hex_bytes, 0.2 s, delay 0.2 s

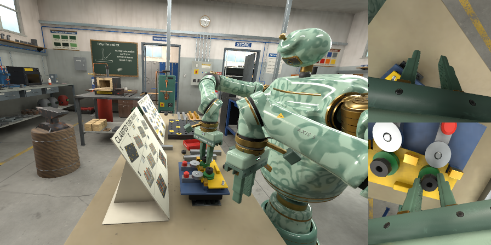R 101 313 603, 0 100 -1, -58 1 81, 26. L 160 277 357, 0 100 -2, -78 -1 -63, 33. Base. Camera 1264, 1 27 96, 100 -5 0

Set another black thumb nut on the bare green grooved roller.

80B7F780180E808DB8FFF800800800800800800B40800800800
